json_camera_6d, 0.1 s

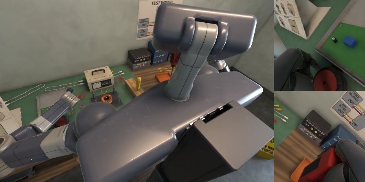R 241 -215 862, -7 68 73, -49 -66 57, 36, tips 16 13 124, 22 64 126, 5 64 127, -13 54 121, -28 56 109. L -459 177 795, -8 68 73, 99 -2 13, 36, tips 15 -12 125, 15 -81 126, 6 -43 74, -10 -40 66, -22 -39 60. Base. Camera 789, 8 -68 -73
{"right": {"position": [0.241, -0.215, 0.862], "rotation": [-0.871, 0.312, -0.379, -0.486, -0.665, 0.568], "gripper": 0.036, "thumb": [0.016, 0.013, 0.124], "index": [0.022, 0.064, 0.126], "middle": [0.005, 0.064, 0.127], "ring": [-0.013, 0.054, 0.121], "little": [-0.028, 0.056, 0.109]}, "left": {"position": [-0.459, 0.177, 0.795], "rotation": [-0.107, -0.736, 0.669, 0.991, -0.025, 0.131], "gripper": 0.036, "thumb": [0.015, -0.012, 0.125], "index": [0.015, -0.081, 0.126], "middle": [0.006, -0.043, 0.074], "ring": [-0.010, -0.040, 0.066], "little": [-0.022, -0.039, 0.060]}, "base": [0.000, 0.000, 0.000]}

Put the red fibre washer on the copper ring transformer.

{"right": {"position": [0.241, -0.215, 0.861], "rotation": [-0.871, 0.312, -0.379, -0.486, -0.664, 0.568], "gripper": 0.021, "thumb": [0.018, 0.049, 0.115], "index": [0.020, 0.041, 0.118], "middle": [0.006, 0.050, 0.120], "ring": [-0.013, 0.054, 0.121], "little": [-0.028, 0.056, 0.109]}, "left": {"position": [-0.459, 0.177, 0.795], "rotation": [-0.106, -0.736, 0.669, 0.991, -0.025, 0.131], "gripper": 0.031, "thumb": [0.015, -0.014, 0.125], "index": [0.015, -0.076, 0.126], "middle": [0.006, -0.043, 0.075], "ring": [-0.010, -0.040, 0.066], "little": [-0.021, -0.039, 0.060]}, "base": [0.000, 0.000, 0.000]}
